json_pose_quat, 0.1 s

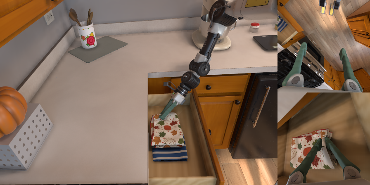R 305 -717 773, 69 -20 -69, -62 -66 -43, 8. L 433 -19 1213, 0 0 -100, 0 100 0, 124. Camera 895 -177 1561, -50 -61 -61, -73 68 -8
{"right": {"position": [0.305, -0.717, 0.773], "rotation": [0.069, -0.826, 0.407, -0.385], "gripper": 0.008}, "left": {"position": [0.433, -0.019, 1.213], "rotation": [0.001, 0.000, -1.000, 0.001], "gripper": 0.124}}

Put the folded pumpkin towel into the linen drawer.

{"right": {"position": [0.305, -0.718, 0.774], "rotation": [0.064, -0.827, 0.405, -0.386], "gripper": 0.018}}
